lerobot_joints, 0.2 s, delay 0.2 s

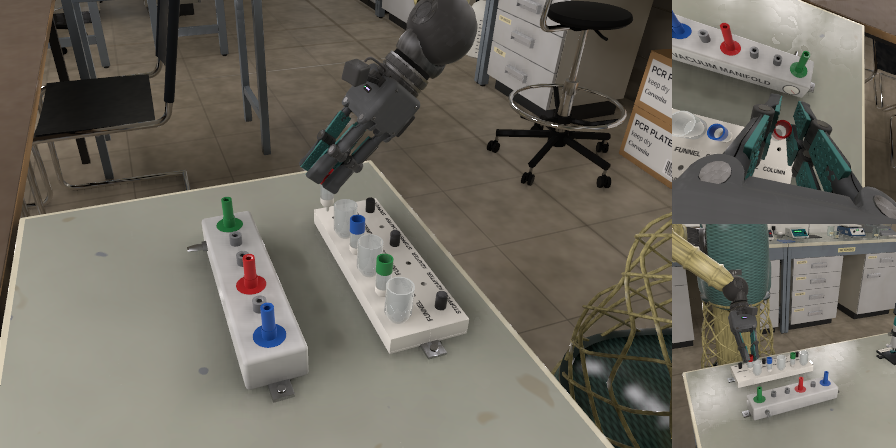R joints 118 22 50 114 53 49 99, 782 28 116, 65 15 -75, 24 -97 1, 18. Torso joints 544. Camera 843 707 497, -9 -82 -57, -99 11 1
{"j1.pos": 118.3, "j2.pos": 21.8, "j3.pos": 50.0, "j4.pos": 114.2, "j5.pos": 52.6, "j6.pos": 48.7, "j7.pos": 98.7, "grip.pos": 16, "t1.pos": 544.4}

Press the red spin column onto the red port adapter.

{"j1.pos": 118.8, "j2.pos": 14.0, "j3.pos": 52.9, "j4.pos": 103.2, "j5.pos": 63.1, "j6.pos": 47.0, "j7.pos": 91.8, "grip.pos": 0, "t1.pos": 544.3}
